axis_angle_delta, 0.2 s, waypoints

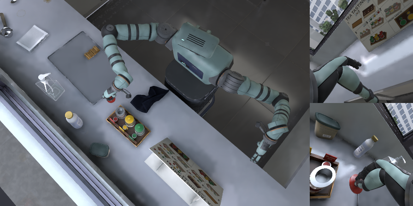R 562 -203 126, -1 0 -100, 87 -50 0, 1, tips 13 32 104, 17 42 104, 2 51 106. L 253 563 145, 0 0 -100, -94 -34 0, 81, tips 13 10 103, 18 -89 104, 3 -89 105. Base. Camera 781 306 1479, -26 -22 -94, -68 73 2

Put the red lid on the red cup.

right position: 0.6 4.8 0.5; rotation: -0.07 -0.65 -0.75 0.9; gripper: 0.0; thumb: 0.0 1.1 -0.5; index: 0.0 -0.3 -0.1; middle: 0.1 -0.8 -0.4
left position: 0.0 -0.1 0.0; rotation: 0.90 -0.10 -0.42 0.4
base: 0.0 0.1 0.0
